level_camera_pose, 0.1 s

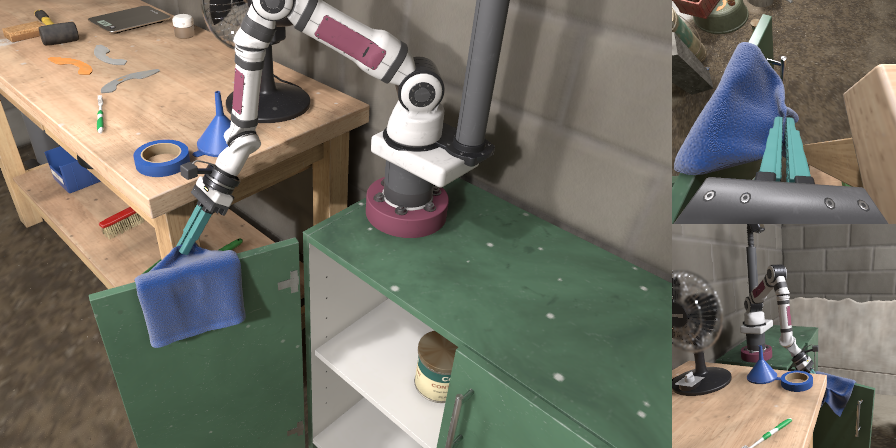R -293 754 921, -49 78 -38, -60 0 80, 5. Camera 1540, 1 60 80, 100 -1 0
R427688480451578462440500580005

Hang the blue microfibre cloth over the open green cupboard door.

R427696480451578462439500579000
